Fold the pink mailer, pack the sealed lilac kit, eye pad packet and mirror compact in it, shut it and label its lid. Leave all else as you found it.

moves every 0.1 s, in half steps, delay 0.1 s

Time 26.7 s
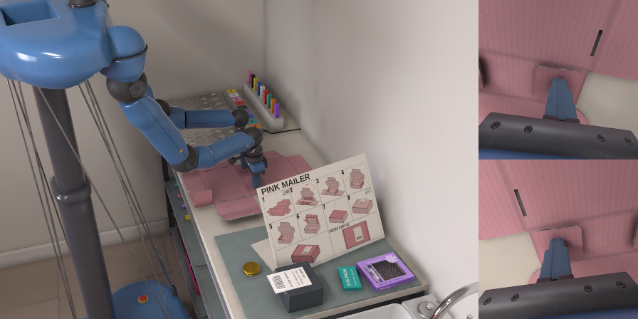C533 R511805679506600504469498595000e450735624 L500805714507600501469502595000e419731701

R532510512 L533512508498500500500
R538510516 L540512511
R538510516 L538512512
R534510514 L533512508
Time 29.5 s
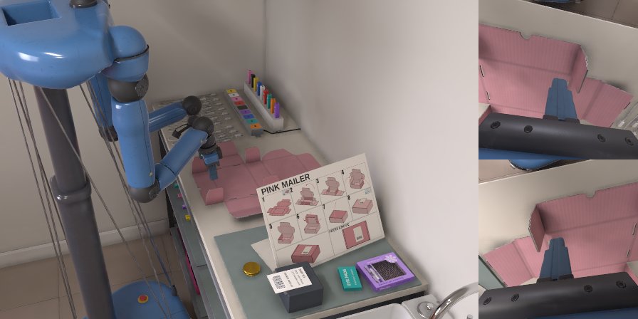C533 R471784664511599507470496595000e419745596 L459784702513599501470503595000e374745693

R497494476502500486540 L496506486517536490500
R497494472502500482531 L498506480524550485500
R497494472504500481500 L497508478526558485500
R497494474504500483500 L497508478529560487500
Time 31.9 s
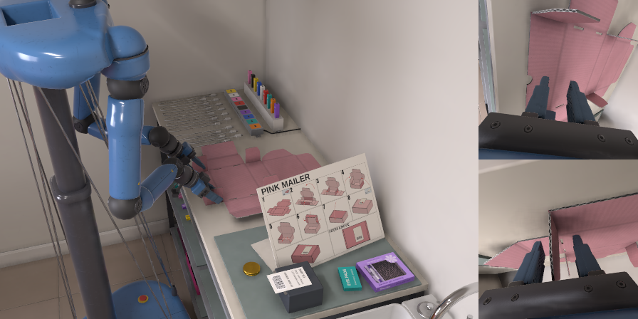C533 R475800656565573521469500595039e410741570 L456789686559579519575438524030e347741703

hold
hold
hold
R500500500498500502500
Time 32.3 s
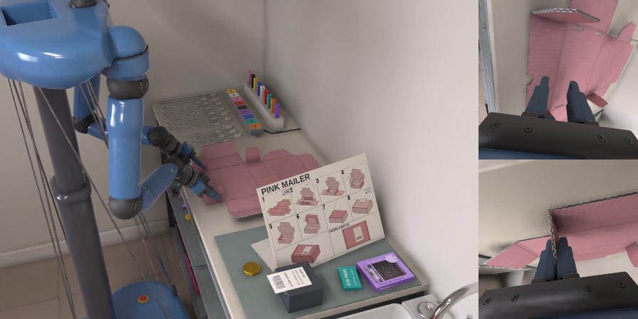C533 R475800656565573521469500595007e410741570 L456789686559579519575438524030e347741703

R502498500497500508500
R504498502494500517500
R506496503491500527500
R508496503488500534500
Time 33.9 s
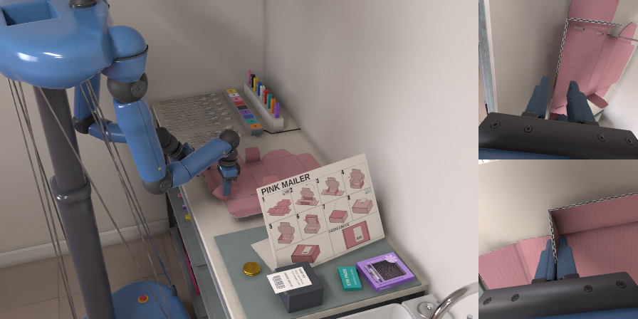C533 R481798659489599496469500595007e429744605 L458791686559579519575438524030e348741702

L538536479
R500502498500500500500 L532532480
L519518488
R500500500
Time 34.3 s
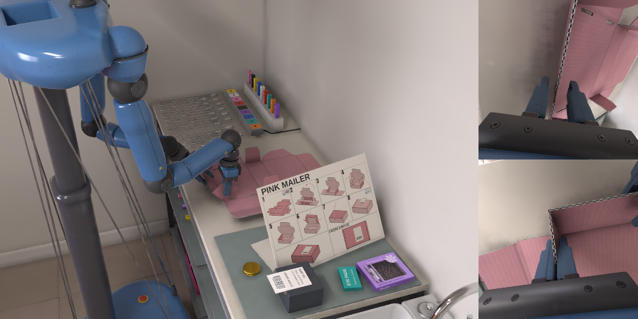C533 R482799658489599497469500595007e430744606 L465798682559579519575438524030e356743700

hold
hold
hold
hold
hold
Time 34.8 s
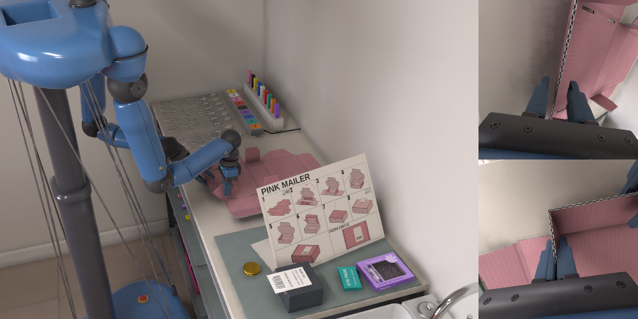C533 R482799659489599496469500595007e430744606 L465798682559579519575438524030e357743699

R500502500
hold
hold
L500500500500500502470
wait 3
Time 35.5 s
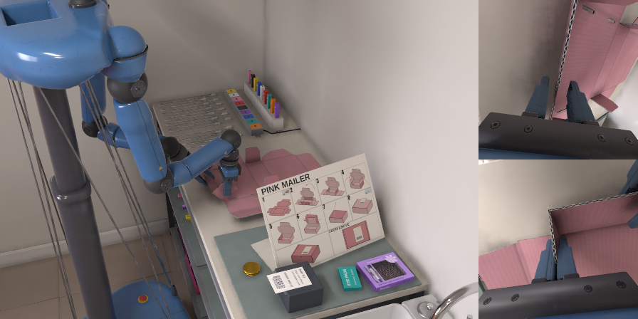C533 R482799659489599496469500595007e430744606 L465798682558579519575439524030e357743699

hold
hold
R500502500
hold
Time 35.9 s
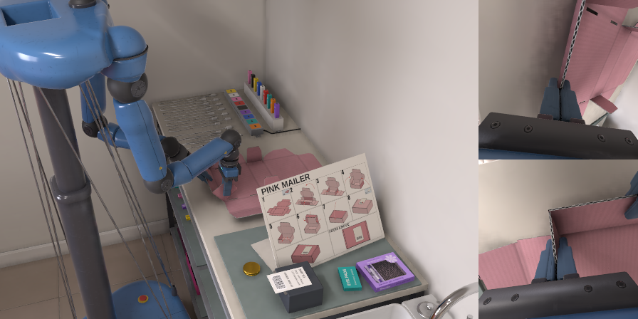C533 R482799659489599496469500595007e430744606 L465799682558579519575439524006e357743699

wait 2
R500502500500500500540
R500502500500500500540
R500502500500500500540
R500502500500500500540
R500500500500500500540
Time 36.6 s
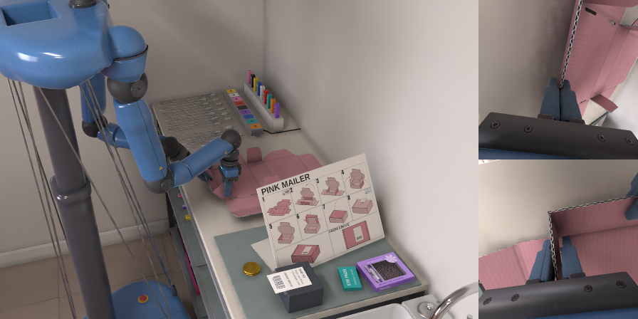C533 R482799659489599496469500595023e430744606 L465798682559579519575438524006e357743699

R500498500500500500540
R500498500500500500540
R500500500500500500540
R500500500500500500538
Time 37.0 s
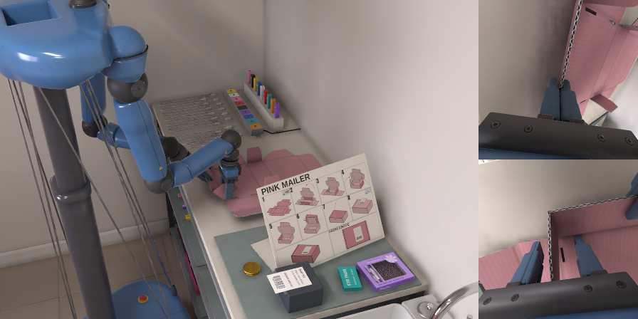C533 R482799659489599496469500595056e430744606 L465798682559579519575438524006e357743699

hold
hold
hold
hold
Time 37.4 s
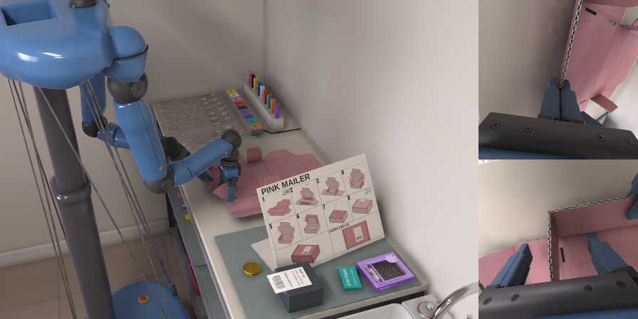C533 R482799659489599496469500595089e430744606 L465798682559579519575438524006e357743699

hold
R508486503502500498500 L500500502498500502500
R521464508503500490500 L502500502497500506500
R540440511504496483500 L504498500495500513500
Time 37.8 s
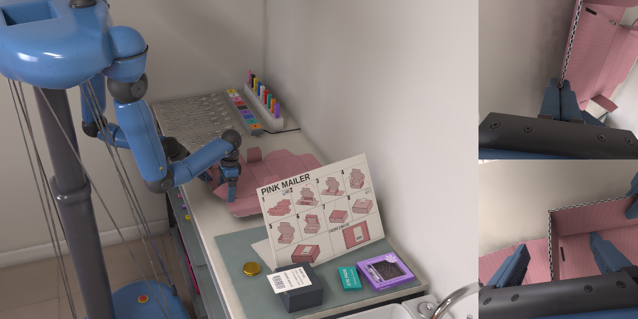C533 R482798659489599497469500595094e430744606 L465798682558579519575438524006e357743699

R556426518508486479500 L506496499492500517500
R563438521508472481500 L508496503491500523500
R559468519503454490500 L508496503489500529500
R554492518499440494500 L510496503488500532500
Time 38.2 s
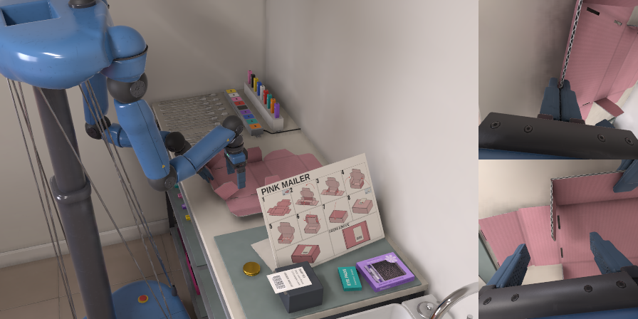C533 R493784662503600502458500591094e434743609 L466798682549586516582449526006e362744696

R552502516498436496500 L512496503488500534500
R550504514498438498500 L513496505488500536500
R546504515496438498500 L513498505486498538500
R546504515496438498500 L513498505488498534500
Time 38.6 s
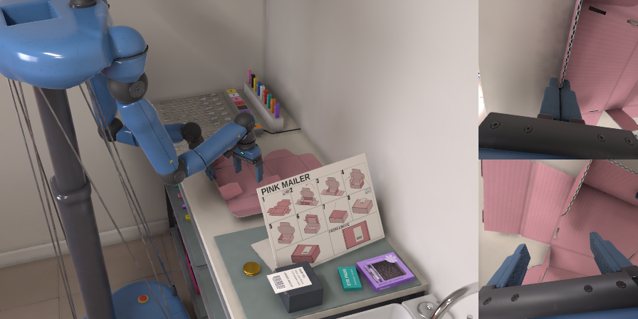C533 R505783666505600503422502562094e441740614 L469796683526596509592473529006e375745693

R546504515496438500500 L510498503489500529500
R546504515498438500500 L506500503491500523500
R546504515498438500500 L504500502494500517500
R544504515496440502500 L502502500495500511500
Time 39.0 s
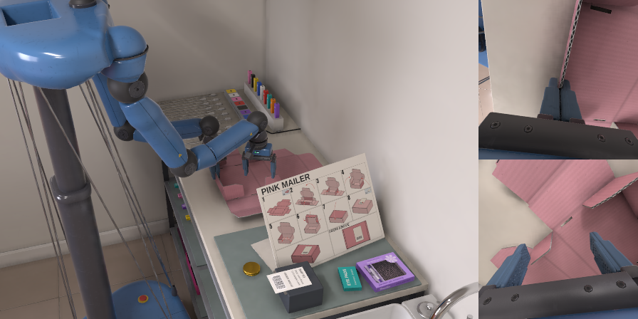C533 R516785669504600502402503518094e450736620 L471796684504600501595496531006e390743691

R540502513496444502500 L500508500
R531502510496454502500 L500512500
R521502508498470502500
R513500505498484502500
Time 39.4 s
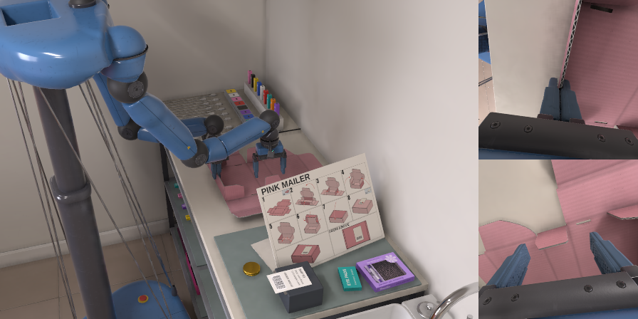C533 R524785672501600500403501477094e459730625 L472796684499600499595501530006e393742691

R508500501
R504502500500498500500
hold
hold
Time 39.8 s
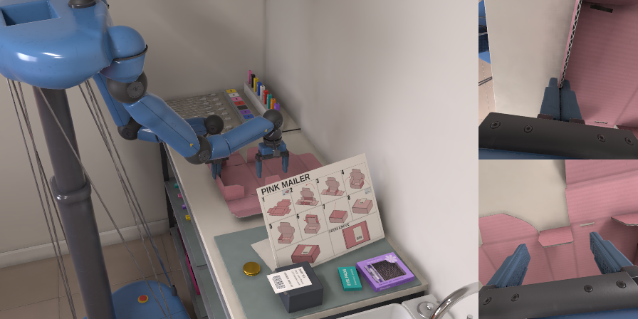C533 R526786672500600500405500469094e461729626 L472796684499600499595501530006e393742691

R506524503 L498514500
R513548505 L498516500
R510556503 L498520500
R506552501 L498522500
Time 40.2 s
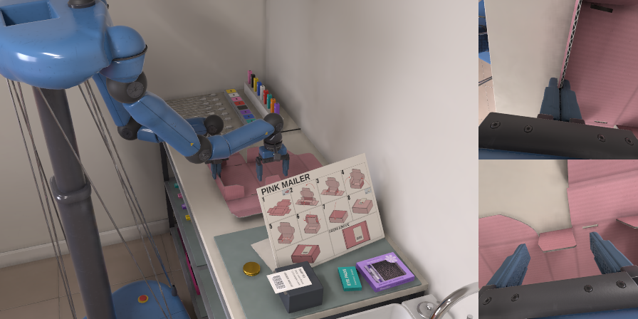C533 R527791673500600500405500469094e462728627 L472796684500600499595500530006e393742691

R502540502 L498524500
R502524500 L498526500
R500512500
R496504498 L498528500
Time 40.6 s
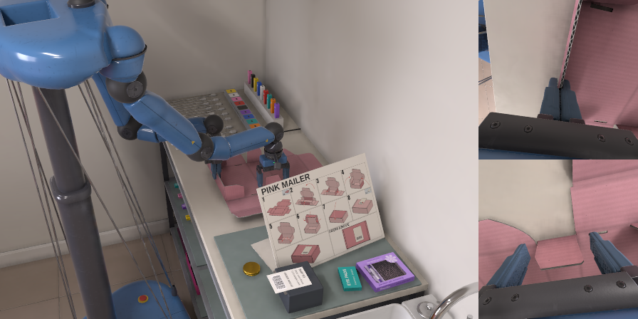C533 R527799673500600500405500469094e463727627 L472796684500600499595500530006e393742691

R490502497
R487500495
R489496495
R491492495
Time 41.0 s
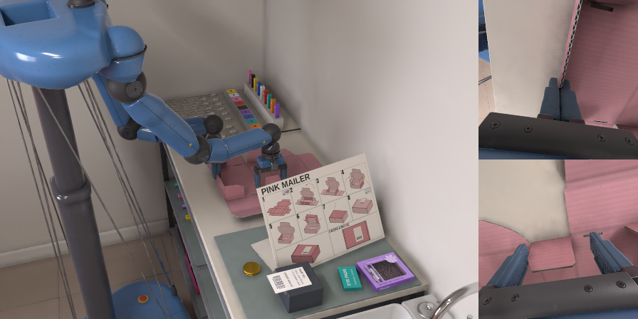C533 R524799672500600500405500469094e460729626 L472796684500600498595500530006e393742691

R487490495
R485488494
R481486492
R477486493499498506500
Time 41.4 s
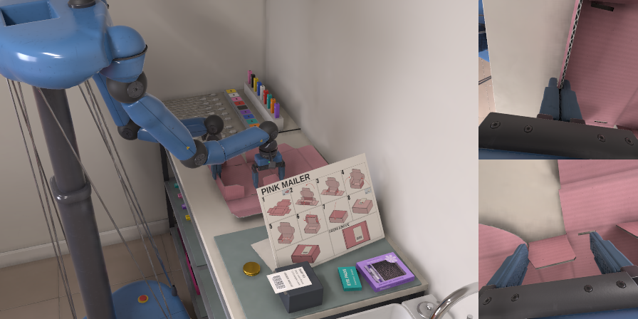C533 R522796671501600500405501469094e458731624 L472797684500600498595501530007e393742691

R473486491 L496522500
R471486489497500506500
R466484488497500506500
R460486487497500506500
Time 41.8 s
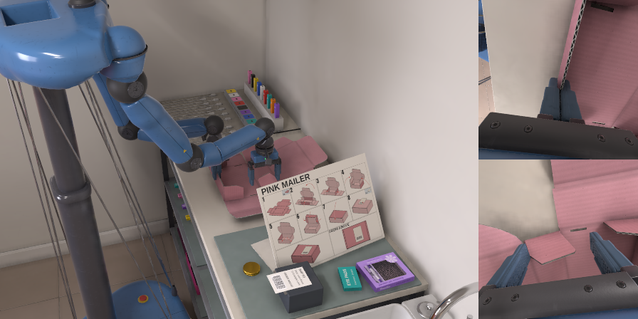C533 R518792670500600500405500469094e454734622 L472797684500600498595501530006e393742691

R456490485497500508500
R454494483497500510500
R450502484 L496518500
R450510484497498508500
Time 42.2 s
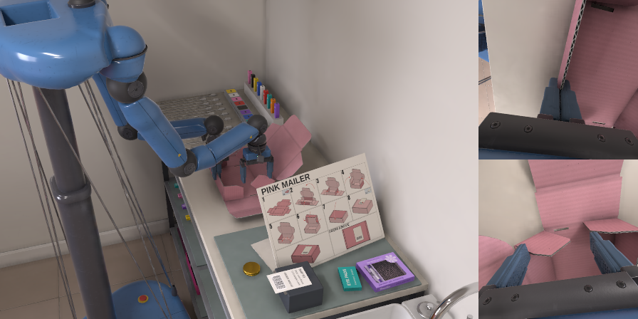C533 R510788667497600500405497470094e448737619 L472797684500600498595501530006e393742691

R454516483 L498514502
R460522485 L498512502
R471522489 L500508502
R483520492498500502500 L500506502
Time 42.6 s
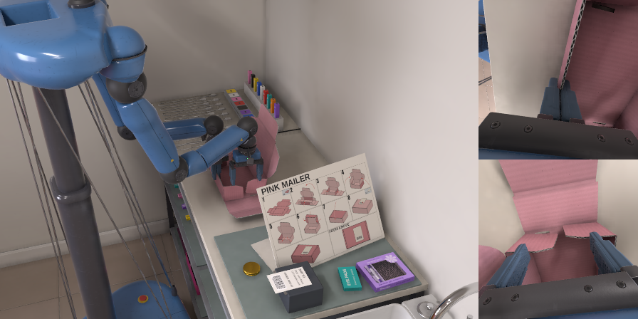C533 R500788664496600499405496469094e441740614 L472797683500600498595501530006e393743691

R489522495500500498500 L500504502
R492522497501500494500 L500502502
R494522497
hold
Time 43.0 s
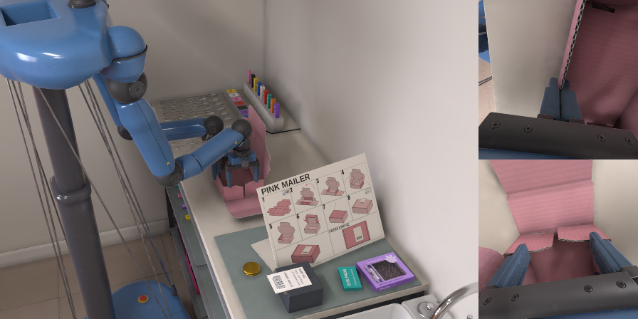C533 R498790663500600501405501469094e437742612 L472797683499600499595501530006e393743691

hold
R496522496498502500492 L500500502502498502510
hold
L502500502500500502500
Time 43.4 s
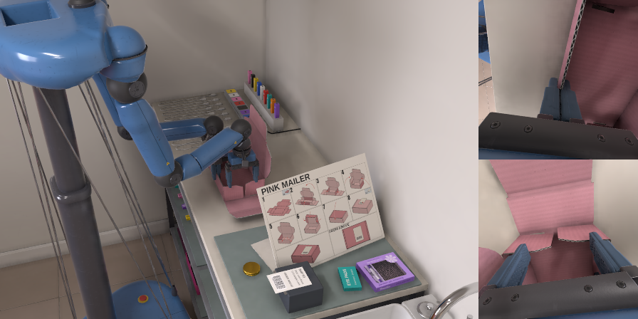C533 R498790663500600500405500469093e438742612 L472797684500600499595501531006e393743691

R496522498500500500500
R498520498
hold
L502484500500500498500
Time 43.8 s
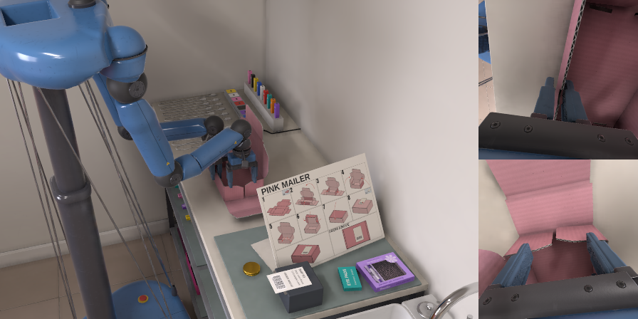C533 R497790663500600500405500469085e437742612 L472797684499600499595501531016e393742691

L502454502500500496500
L502438514497486494500
L502438536495462493500
L502454552491446493500
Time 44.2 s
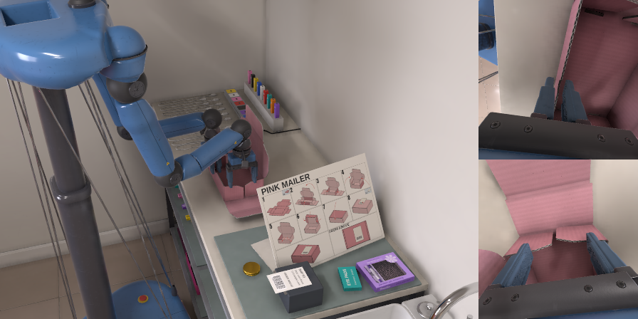C533 R497790663500600500405500469085e437742612 L471788685502600499594499535016e392743692

L501478560489438495500
L502494564490434499500
L502498566490434499500
L504498564490434497500
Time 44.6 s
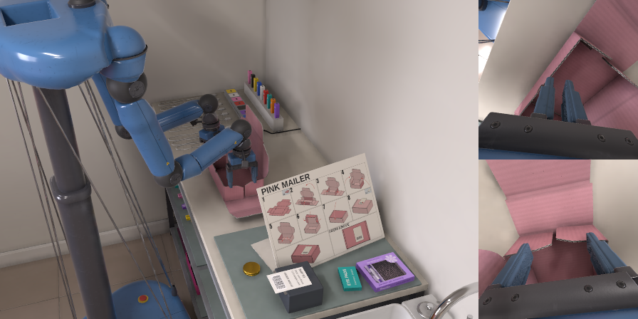C533 R497790663500600500405500469085e438742612 L471782697508599494568499573016e390743695

L504500564490434497500
L502500566490434497500
L502498568490434499500
L503498578490434499500
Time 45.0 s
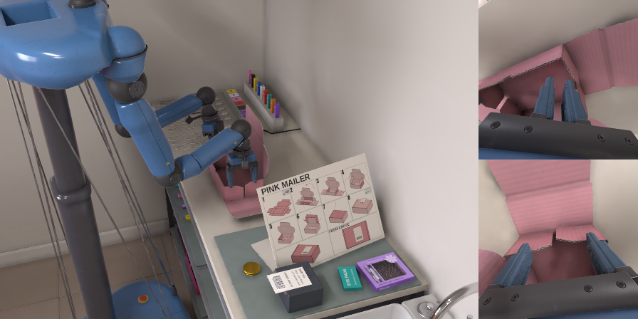C533 R497790663500600500405500469085e437742612 L472781712514599490524506597016e389743698

L503500594490436499500
L500504605490450501500
L499508615492470503500
L498512619495486505500
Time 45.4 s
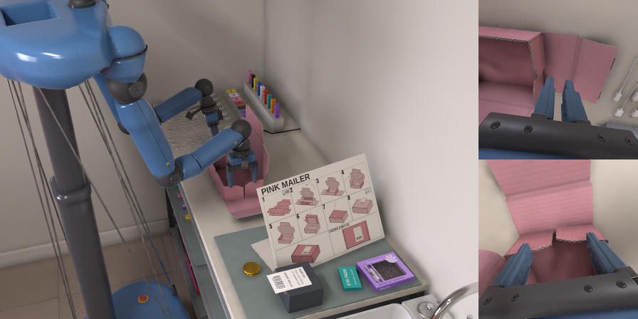C533 R497790663500600500405500469085e438742612 L472781732519598490478515596016e392742703

L496518619497496506500
L498542599496502504500
L499578561
L499592528
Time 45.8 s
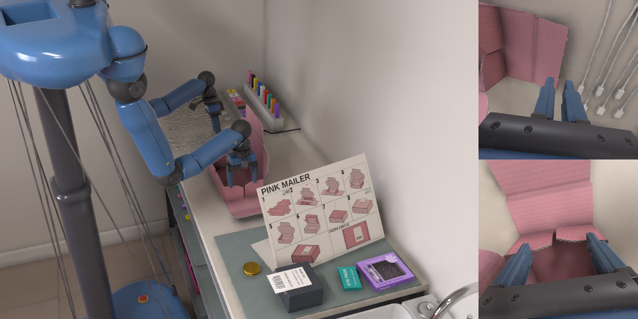C533 R497790663500600500405500469085e437742612 L471786757516598486472518594016e400738715

L501580510502500498500
L502554500
L503528494500502498500
L508510483485502496500
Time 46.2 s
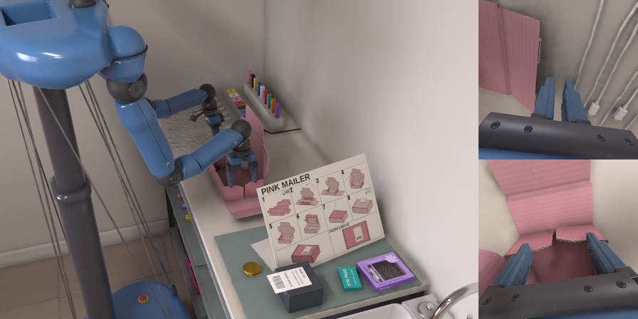C533 R497790663500600500405500469085e437742612 L471803761517598486471519594016e401737718

L512504466463500490500
L517500454460500489500
L520500445479500492500
L521504435492500497500
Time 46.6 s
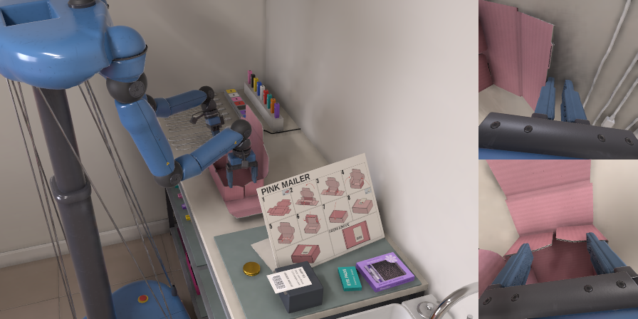C533 R497790663500600500405500469084e437742612 L473804755523591466473539588016e402735721

L520504433498500498500
L517508440498498496500
L516490468495498493500
L510476483487498491500
